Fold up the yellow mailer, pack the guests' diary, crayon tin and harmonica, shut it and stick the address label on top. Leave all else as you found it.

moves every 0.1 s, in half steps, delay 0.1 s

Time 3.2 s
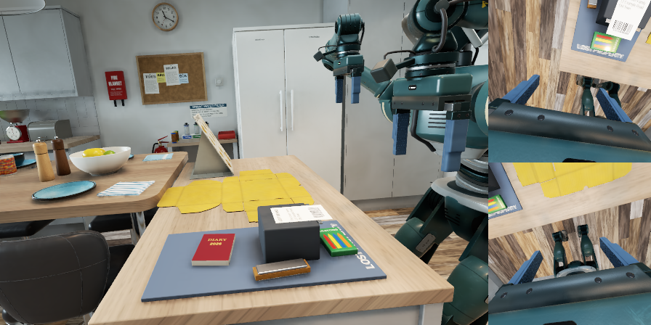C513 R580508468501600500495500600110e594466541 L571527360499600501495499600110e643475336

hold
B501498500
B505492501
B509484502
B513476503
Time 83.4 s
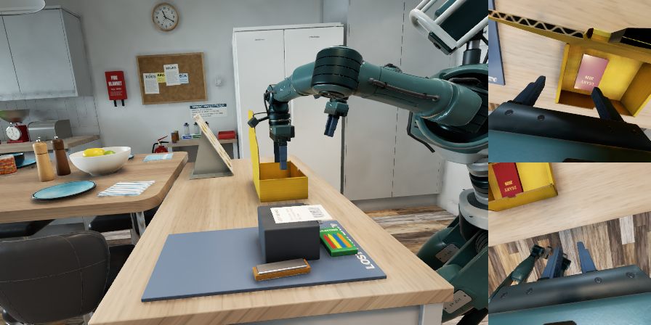C513 R583541524474597499492499600030e659485568 L526552457500600500494500600089e548490386

L510498375e537520383
L512498374e545530385
L516498374499500498521
L523498377499498498500
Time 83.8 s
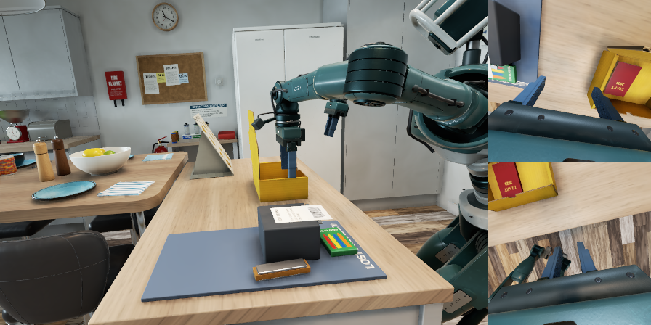C513 R583541524474597499492499600030e659485568 L529551431500600501494499600089e557496362

L529500376
L534498377498498501500
L540500379498496501500
L543500380497496499500
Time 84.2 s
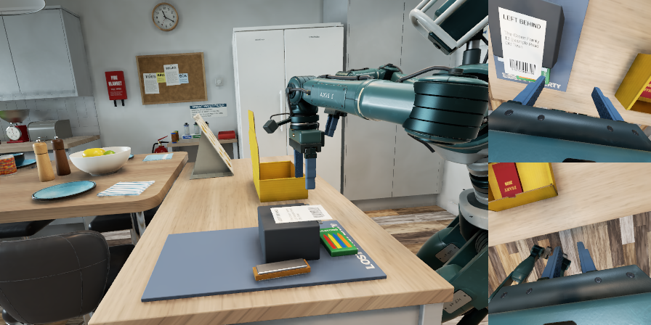C513 R583541524474597499492499600030e659485568 L536551409500600501493499600094e569506346

L543506384497496499500
L533536408
L526564435e578528468
L513552465e547500481
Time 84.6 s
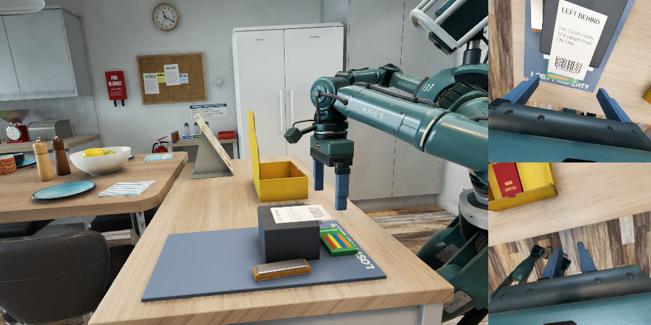C513 R583541524474597499492499600030e659485568 L543556388500600501491499600110e587523334

L504518486
L499500498
hold
hold
L501530506
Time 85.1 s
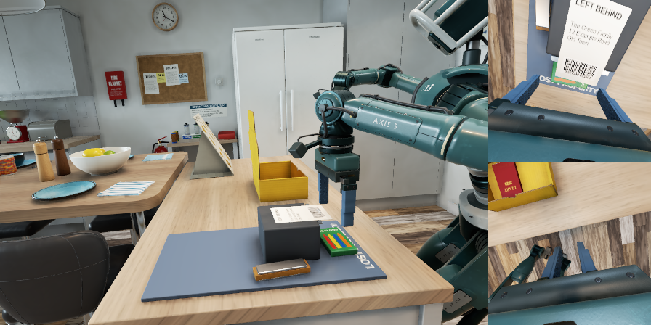C513 R583541524474597499492499600030e659485568 L545560385500600500491500600110e594523332

L503560510
L503570505
L501564502e506504499
L500550500
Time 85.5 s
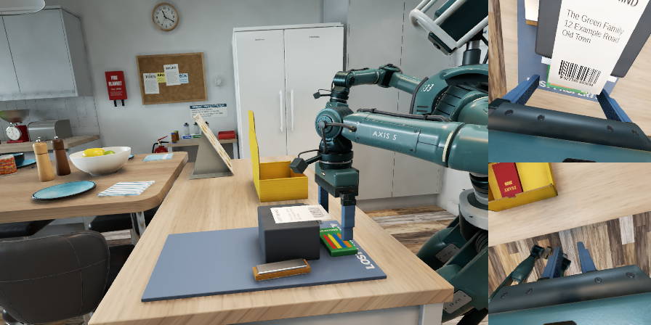C513 R583541524474597499492499600030e659485568 L545572387500600500490500600110e595523331

L500536500
L500518500
L500506500
hold
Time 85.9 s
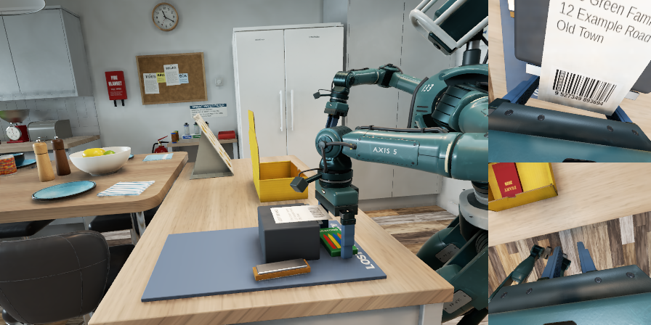C513 R583541524474597499492499600030e659485568 L545578387500600500490500600110e595523331

L500500500500500500477
hold
hold
hold
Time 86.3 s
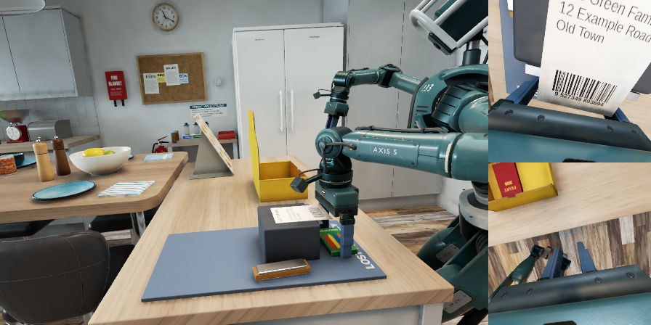C513 R583541524474597499492499600030e659485568 L545578387500600500490500600100e595523331

L503496501
L507478501
L516456500
L526440501
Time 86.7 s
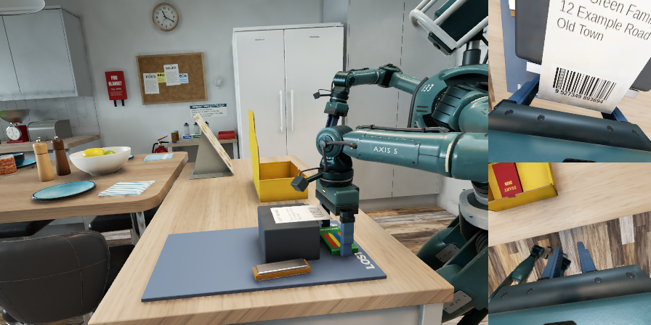C513 R583541524474597499492499600030e659485568 L546575387500600500490500600099e596523331

L533432502
L523416501
L510406501e483476503
L501436502e481472504
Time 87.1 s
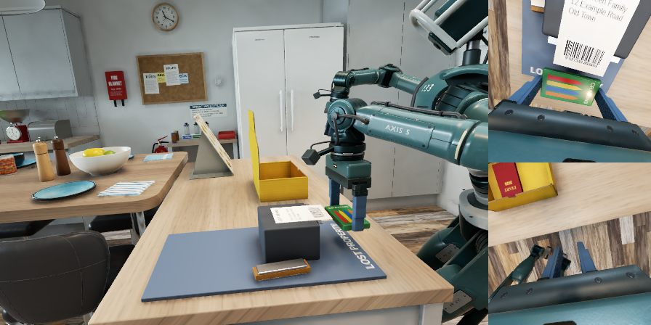C513 R583541524474597499492499600030e659485568 L551559387500600500491500600099e597522331

L500476500
hold
hold
L474498544
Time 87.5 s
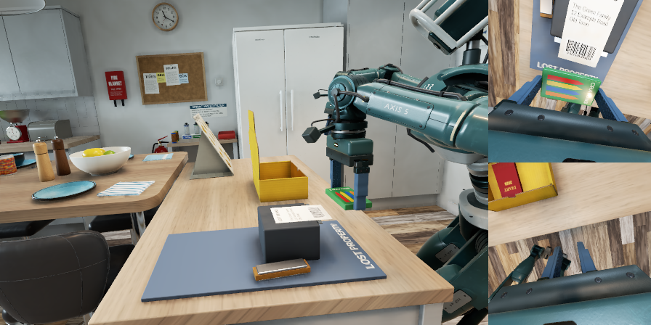C513 R583541524474597499492499600030e659485568 L551554387500600500491500600099e596520331

L449494588500502500500
L437494613
L441494611500504500500
L443494610503504501500
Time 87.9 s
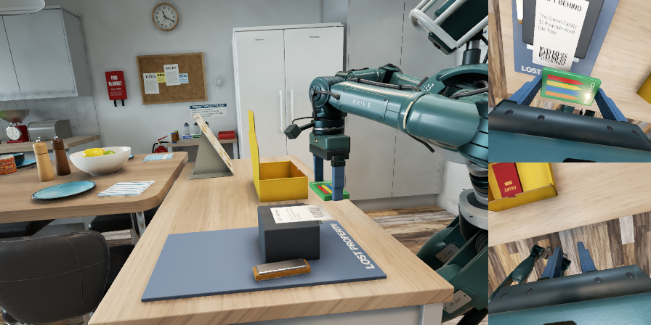C513 R583542524474597499492499600030e659485568 L543553401501600499491501600099e579513338

L445494611
L453496616501502502500e418462594
L460498621501502502500e427464598
L472500621e438472602
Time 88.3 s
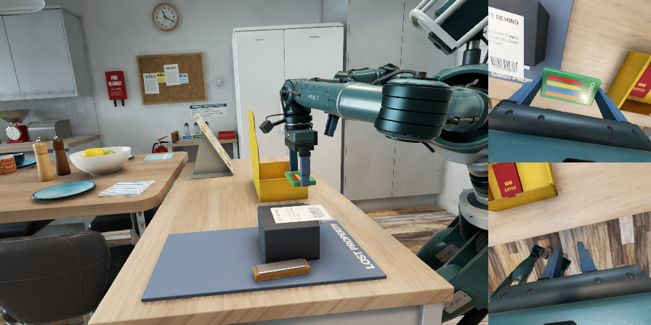C513 R583541524474597499492499600030e659485568 L532552424501600499493501600099e559505356

L483502624e447476606
L487502624
L488502626
L490502625
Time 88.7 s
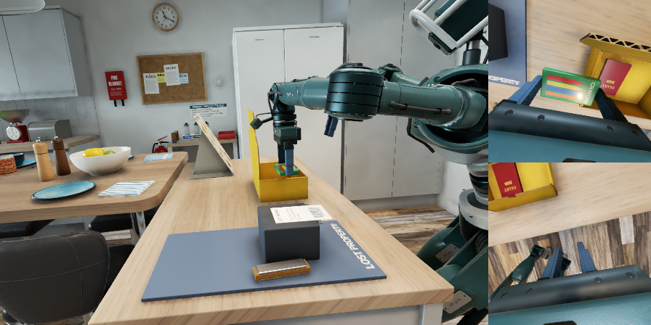C513 R583541524474597499492499600030e659485568 L527552453501600499494501600099e546499385

L490508620
L491530602
L493558577
L496584541e496534541
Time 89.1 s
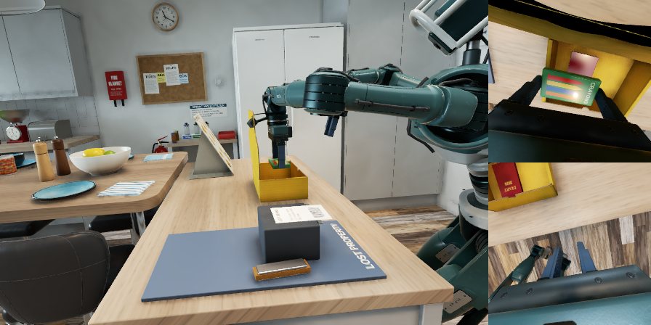C513 R583541524474597499492499600030e659485568 L525554474501600499494501600099e543500402

L498596513e496536518
L499580498502500499500
L499552498
L500524500
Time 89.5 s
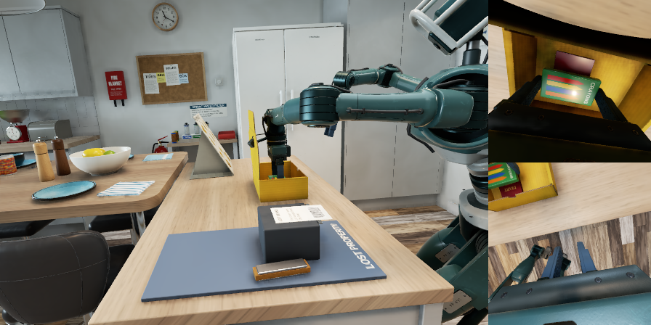C513 R583541524474597499492499600030e659485568 L525573479501600500494500600099e542508408

hold
L500500500
hold
L499500498500500500511
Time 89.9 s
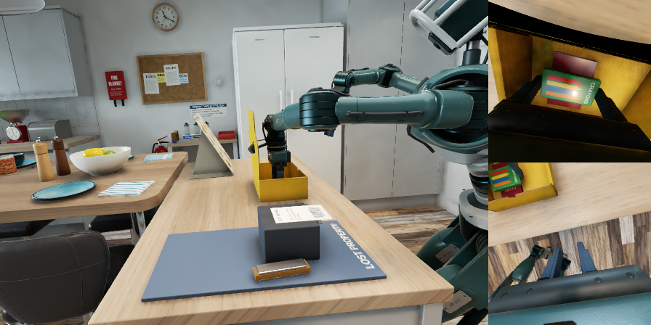C513 R583541524474597499492499600030e659485568 L525575479501600500494500600099e542509408

hold
L500500500
hold
L500492500
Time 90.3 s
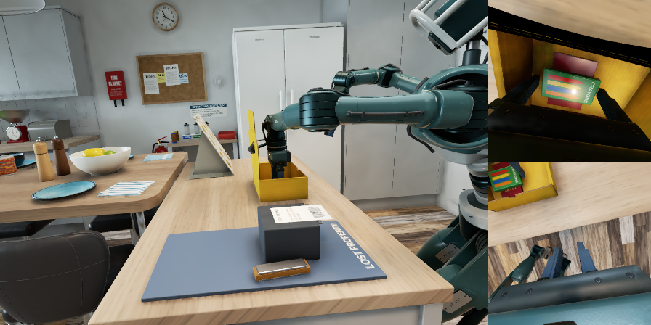C513 R583541524474597499492499600030e659485568 L525575479501600500494500600110e542509408

L500456500
L499416498
L500396491e505448488
L501404477e505452476
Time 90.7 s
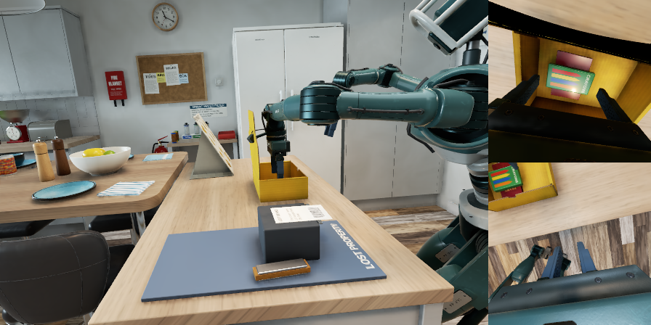C513 R583541524474597499492499600030e659485568 L525561478501600500494500600110e543502406

L504434438
L508470399
L508492376
L510496375
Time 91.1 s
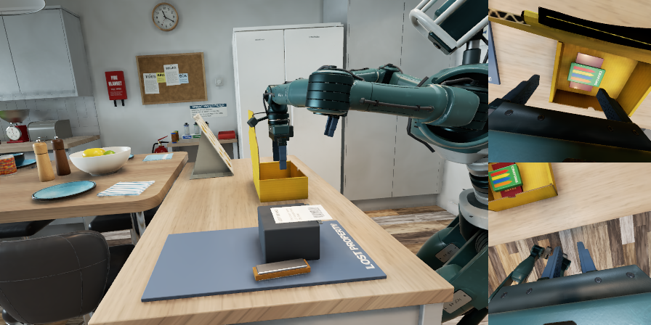C513 R583541524474597499492499600030e659485568 L526552461501600500494500600110e545499388

L512498374498500501500
L508498376498500501460
L505498374498500501460
L500498374499500498460
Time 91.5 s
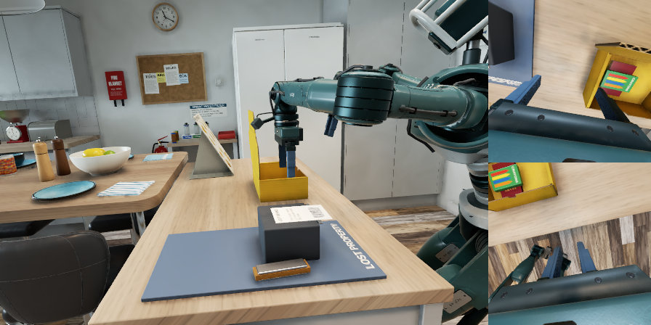C513 R583541524474597499492499600030e659485568 L528551438500600500494500600100e551502370

L490498377499498498460
L482498377499496498460
L475500379497496499460
L471500379497496499468
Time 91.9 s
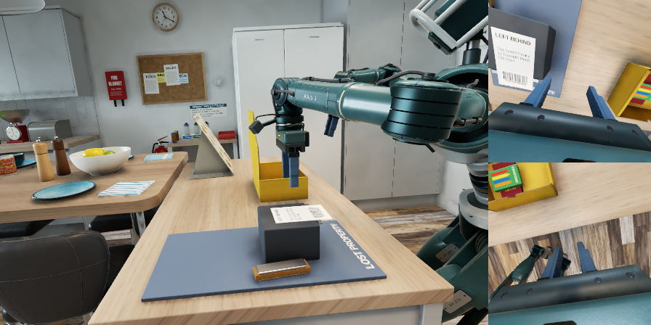C513 R583541524474597499492499600030e659485568 L525551409500600501492499600060e566508348

L469500380
L468500378498496501500
L469500380498496501500
L468500378499496498500e536516478
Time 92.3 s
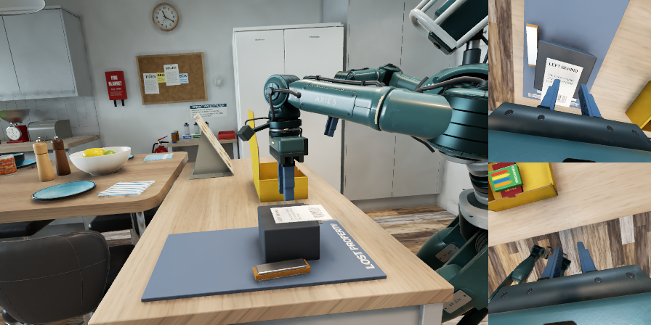C513 R583541524474597499492499600030e659485568 L519551384500600500490500599037e577512340

L468498378499496498500e528516484
L470500389498496501500e520512491
L481500430e511506496
L492500474
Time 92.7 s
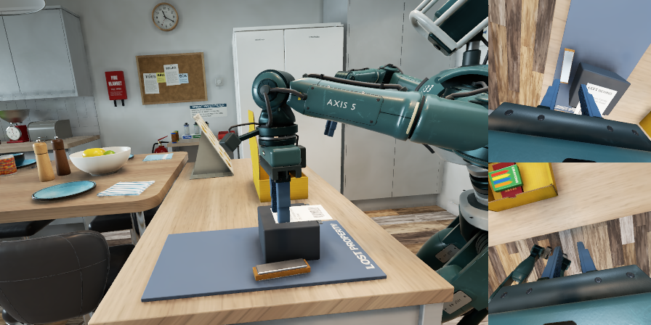C513 R583541524474597499492499600030e659485568 L514551362501600500487500599037e581514337

hold
hold
hold
hold
hold
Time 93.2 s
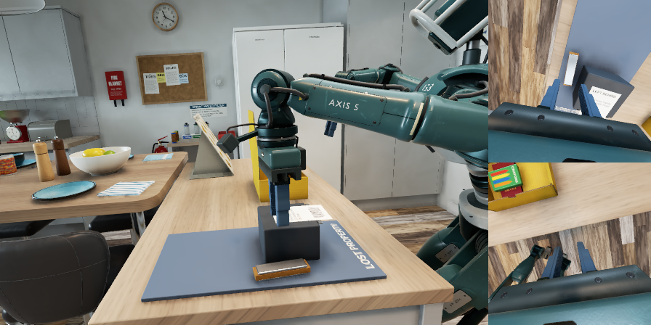C513 R583541524474597499492499600030e659485568 L513551362500600500488500599037e581514337

hold
L498500501
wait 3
L471518493507496501500
L447540488512492500500
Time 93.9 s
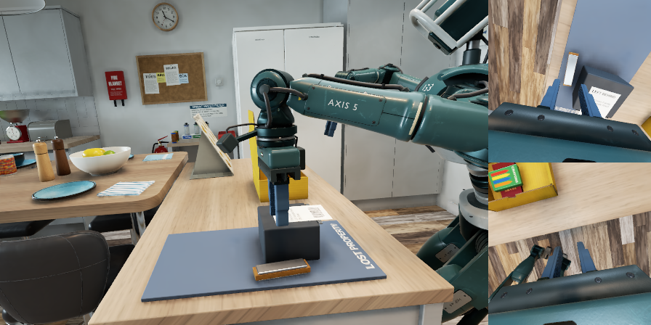C513 R583541524474597499492499600030e659485568 L511552362500600501486499599037e580514337

L457564490
L483578498
L499582503501500502500
L500580504
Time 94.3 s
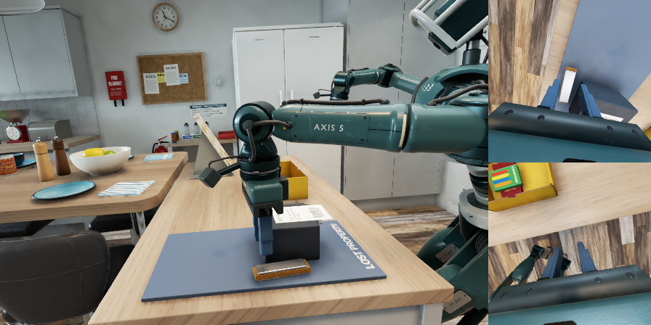C513 R583541524474597499492499600030e659485568 L506567361500600505484495599037e578513339

L500566504
L499546503
L501524502
hold
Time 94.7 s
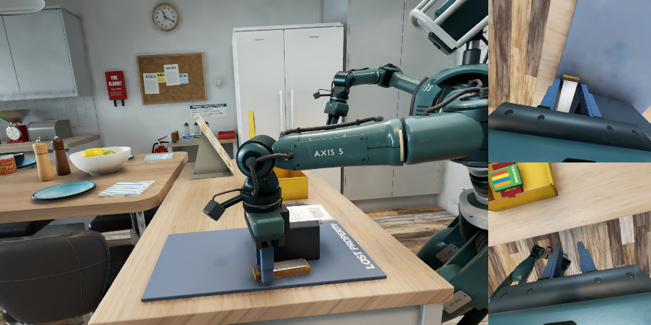C513 R583541524474597499492499600030e659485568 L505578361499600505483495599037e577513339

hold
L500500500500500500477
hold
hold
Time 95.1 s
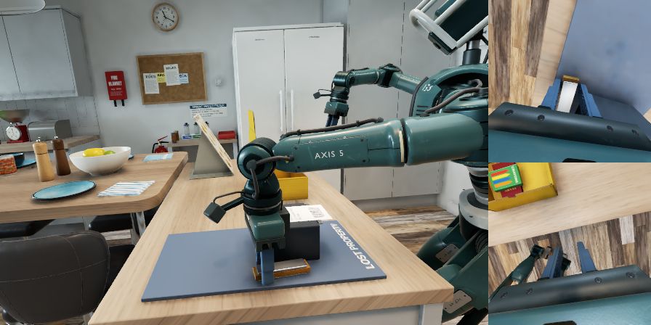C513 R583541524474597499492499600030e659485568 L505578361499600505483495599031e577513339

hold
L500496500
L500476500
L500450500
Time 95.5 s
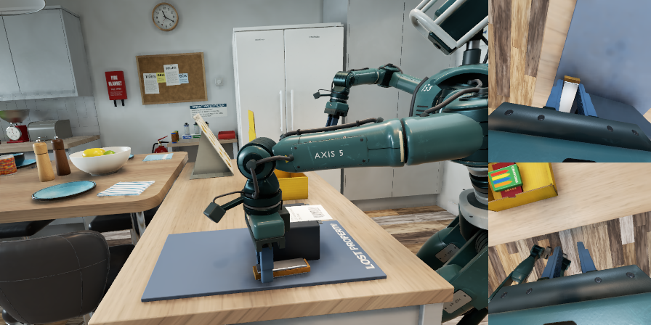C513 R583541524474597499492499600030e659485568 L506576361499600505484495599026e578513339

L500428500
L500418500
L498416501
L498422501
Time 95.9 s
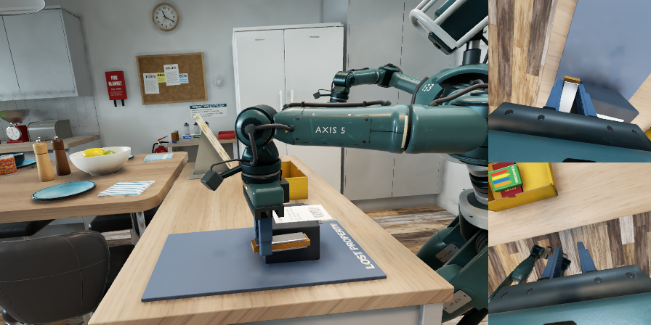C513 R583541524474597499492499600030e659485568 L506560362499600505484495599026e578513339

L500450500
hold
hold
L498500501
L502498508
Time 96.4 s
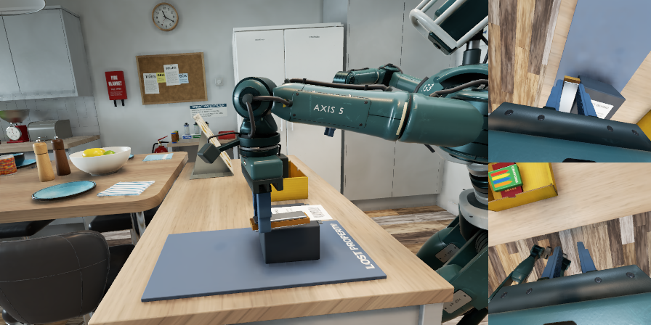C513 R583541524474597499492499600030e659485568 L506554361500600505484495599026e577512339

L518498549498502501500
L536498597497504499500
L546496623497506499500
L548494627497506499500
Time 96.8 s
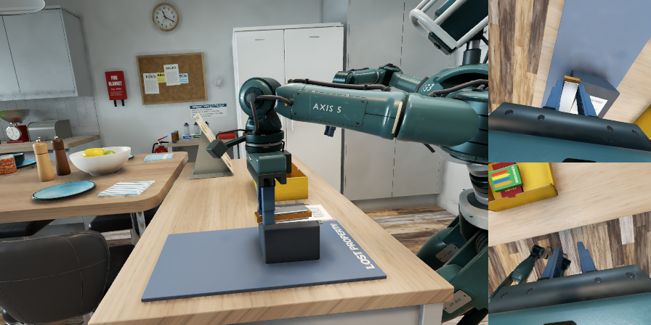C513 R583541524474597499492499600030e659485568 L510553374500600503486497599026e576512340

L548496627499506498500
L547496625499506498500
Re500500500 L546496623500506500500e457480538
L545496626498506501500
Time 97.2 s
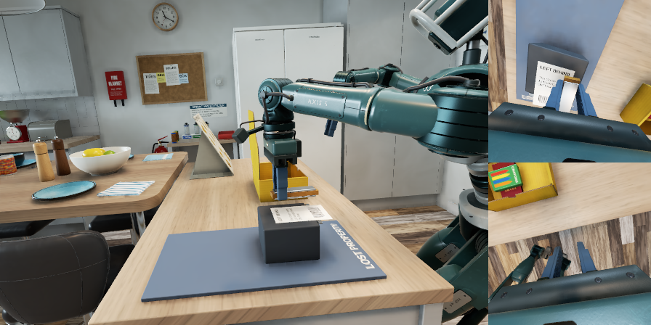C513 R583541524474597499492499600030e659485568 L519552397500600502489498599026e571510344

L539494627497506499500
L532498631499506498500
L518500630
L505500632e440468602
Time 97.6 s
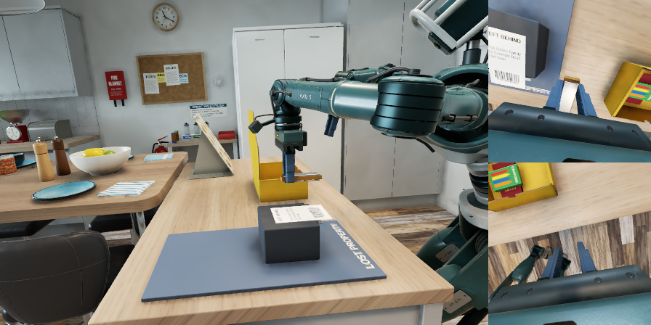C513 R583541524474597499492499600030e659485568 L527551423500600499494501600026e559505357

L494502632
L487500636
L484504635
L482504632
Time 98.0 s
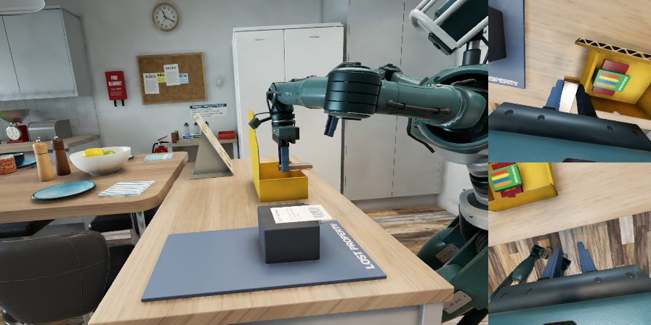C513 R583541524474597499492499600030e659485568 L526552454501600499494501600026e545499386

L483502633
L483502633e496494635
L482502632
L482508627
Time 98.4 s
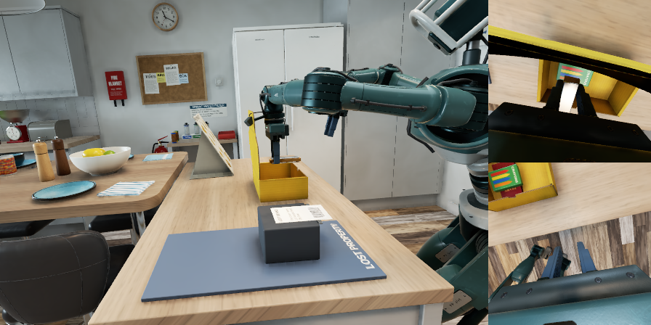C513 R583541524474597499492499600030e659485568 L523552482501600499494501600026e544498415

L487534604
L490566572
L491594537
L494606510502500499500e503548517
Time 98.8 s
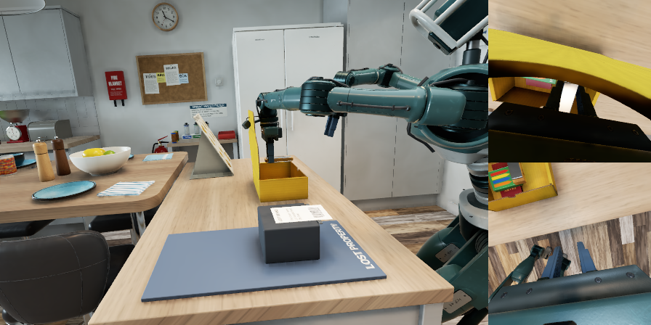C513 R583541524474597499492499600030e659485568 L520561502500600500494501600026e548506433

L496590497
L498560497
L499528498
L500510500
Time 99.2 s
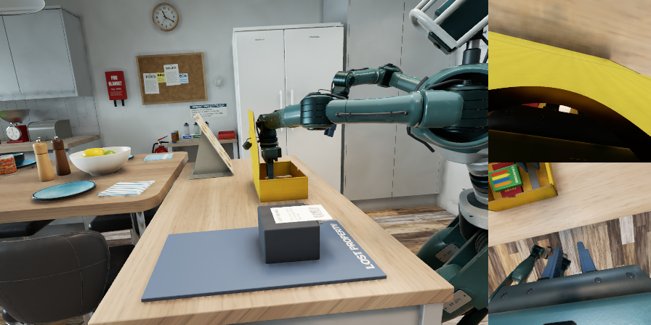C513 R583541524474597499492499600030e659485568 L520578502501600500494500600026e548512434

hold
hold
L500500500500500500515
hold
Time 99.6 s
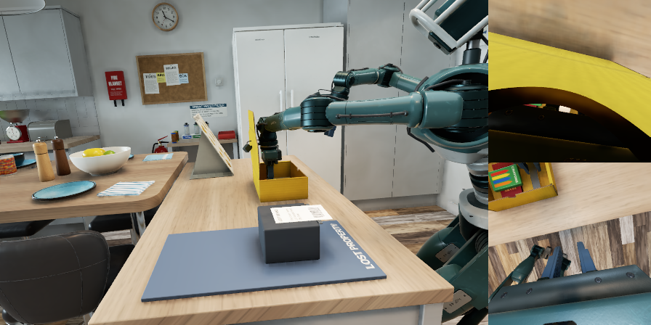C513 R583541524474597499492499600030e659485568 L520578502501600500494500600031e548512434

hold
hold
L500492500
L497454499
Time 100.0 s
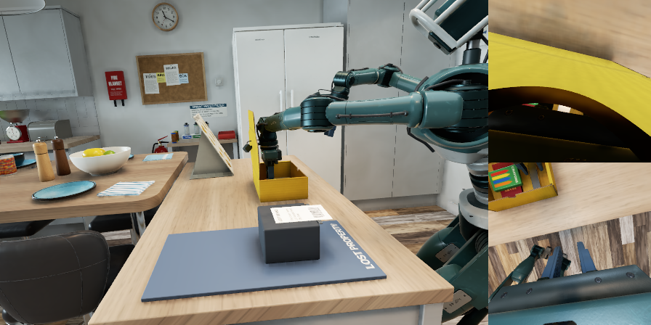C513 R583541524474597499492499600030e659485568 L520578502501600500494500600041e548512434

L497414499
L499390498
L508392493500500500524
L532408471505500493500e489450451
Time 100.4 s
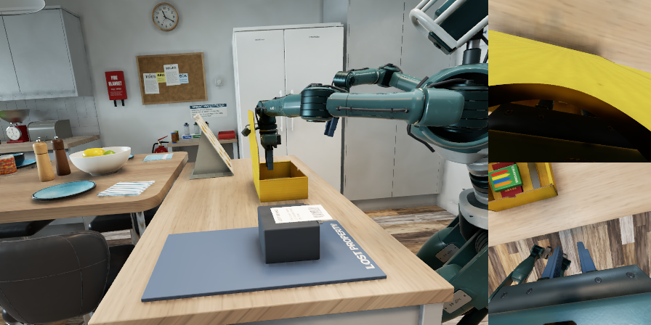C513 R583541524474597499492499600030e659485568 L520560502501600501494499600041e548506433

R498504505500504500500 L559428446512500484500e479458409
R498518533502524503500 L578442426516500480500e476478380
R497536568501548506500 L587450421518500479500e483492376
R499548588500560509500 L593454420519500476500
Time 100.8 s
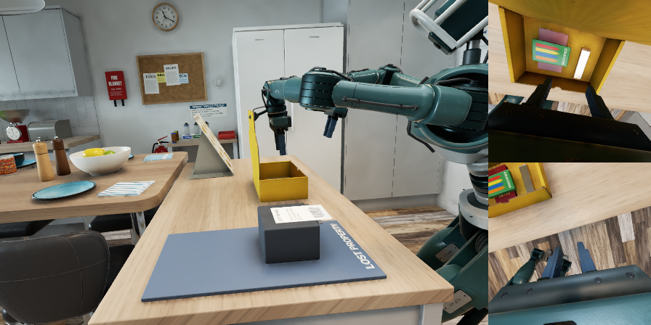C513 R583545530472596504509499600030e661486569 L535545488512599511493490599065e544497410

R498548591500562509500 L593456420519500476500
R496546587502562508500 L592456419519500476500
R497544580502558508500 L585458422517500477500
R499528551501536506500 L553474452509500483500
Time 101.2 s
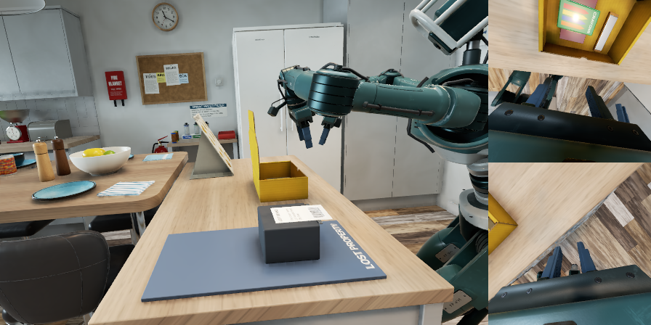C513 R582555548471594517551500586030e665491572 L554535472527593524491477597065e545500386

R499510519501514502500 L522492483
hold
R500500500
Re502492499
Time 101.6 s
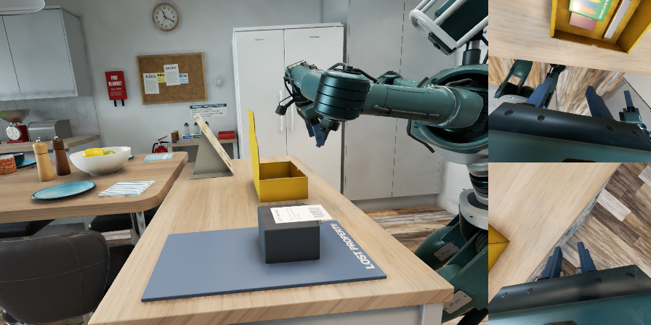C513 R582556551472594519556500583030e665492572 L556534470530592525490477597065e546500383

L500500500500500500500
B501499503
B502496512
B505491525
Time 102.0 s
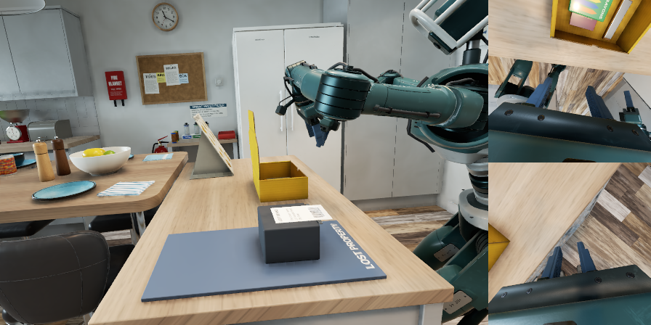C513 R581556550472594519555500583030e663491572 L556534469530592526489477597065e547500383

B508486539
B511481552
B512478561
B514476569
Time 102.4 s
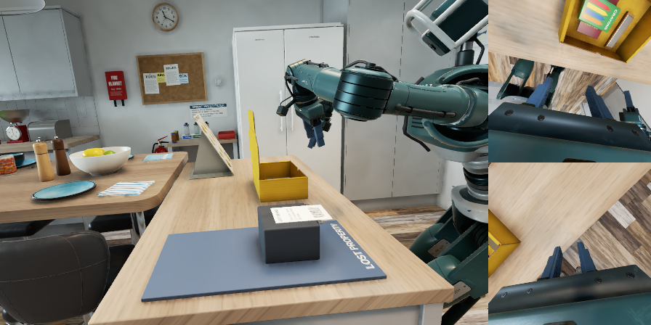C513 R567556546469594515543500590030e646491579 L554534462526592530476477594065e557500375

B516475574
B517473579
B517473578
B516474576
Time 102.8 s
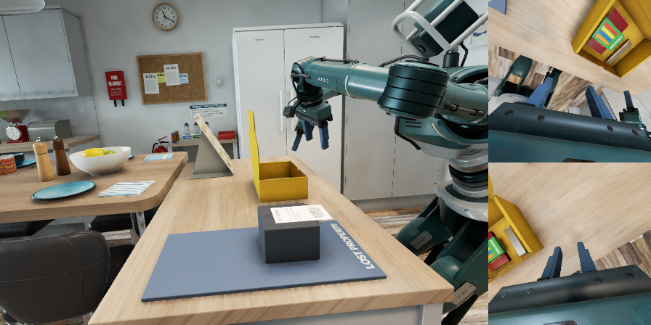C513 R547556536467594508522500598030e616491585 L553534451519592535455477586065e575500367

B515475572
B514477567
B512480558
B509484547
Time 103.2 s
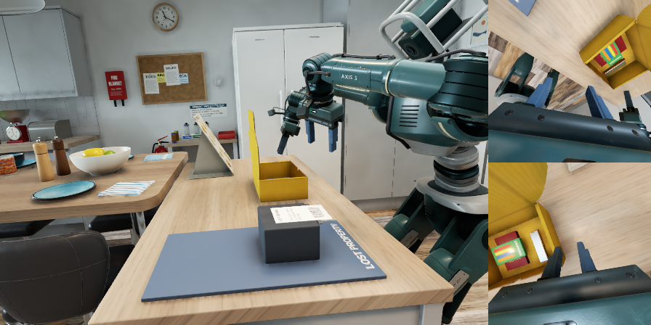C513 R532556523466594501503500600030e590491585 L554534441512592538440477576065e592500362

B506488534
B504493521
hold
hold
